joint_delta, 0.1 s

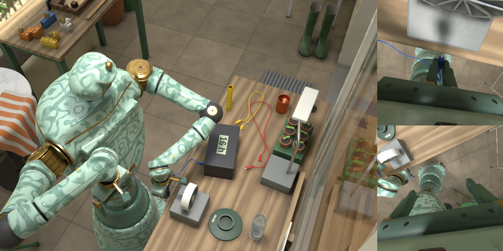R joints 135 52 -97 129 -94 116 -142, 300 -199 405, 0 -1 -100, 0 -100 1, 110. L joints 79 15 -110 117 92 -94 146, 298 28 62, 6 2 -100, 18 -98 -1, 11. Torso joints 416. Base. Camera 821 -502 1511, -36 48 -80, 82 57 -2

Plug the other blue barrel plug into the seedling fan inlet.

R500500500501500499501500 L481495498473475512486489 B500500500
